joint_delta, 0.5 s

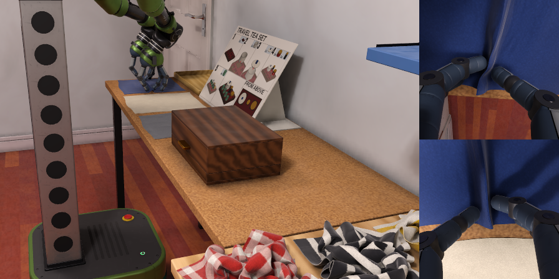R joints -56 22 38 34 -84 43, 270 173 798, 1 7 -100, 100 0 1, 25, tips 0 -19 146, 12 11 147, -12 36 147. L joints 30 -7 76 -16 -106 -30, 272 354 798, 1 -7 -100, -100 0 -1, 18, tips 0 11 145, 12 -11 147, -12 -36 147. Torso joints 811. Base. Camera -164 -1586 1263, 34 87 -35, 94 -35 3

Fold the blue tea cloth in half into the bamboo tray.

R500503492501504495495t500500499i500490500m500499500 L500502495499499501482t500491500i500510500m500501501 B500500500
